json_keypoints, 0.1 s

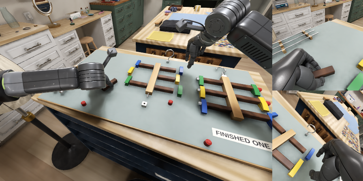R 624 -152 118, 0 0 -100, 100 -1 0, 24, tips 15 19 124, 15 75 125, 6 43 75, -10 40 66, -21 39 59. L 533 208 32, 43 -25 -87, -51 -86 0, 11, tips 15 -26 125, 15 -61 126, 6 -43 74, -10 -40 66, -21 -39 60. Base. Camera 158 13 391, 69 11 -72, 14 -99 -2
{"right": {"points": [624.5, -152.2, 237.7, 602.2, -152.1, 117.7, 646.7, -152.4, 117.7], "thumb": [15.2, 19.3, 124.4], "index": [15.2, 74.5, 125.3], "middle": [6.4, 43.2, 74.6], "ring": [-9.9, 40.0, 65.8], "little": [-21.2, 38.6, 59.4]}, "left": {"points": [481.3, 238.1, 136.6, 525.0, 194.7, 32.4, 540.8, 221.6, 32.5], "thumb": [15.0, -25.7, 124.6], "index": [15.4, -60.6, 126.0], "middle": [6.4, -43.2, 74.4], "ring": [-9.9, -40.4, 65.8], "little": [-21.3, -38.7, 59.5]}, "base": [0.0, 0.0, 0.000]}

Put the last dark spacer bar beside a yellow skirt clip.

{"right": {"points": [624.6, -152.3, 237.6, 602.5, -152.2, 117.6, 646.7, -152.5, 117.6], "thumb": [15.3, 19.7, 124.6], "index": [14.9, 74.7, 125.6], "middle": [6.4, 43.2, 74.0], "ring": [-9.9, 40.0, 65.6], "little": [-21.0, 38.6, 59.4]}, "left": {"points": [481.3, 238.1, 136.6, 527.8, 199.4, 32.5, 537.9, 216.7, 32.5], "thumb": [15.0, -31.7, 124.6], "index": [16.4, -53.6, 126.0], "middle": [6.3, -43.2, 74.5], "ring": [-9.9, -40.3, 65.9], "little": [-20.6, -38.7, 58.9]}, "base": [0.1, -0.1, 0.000]}
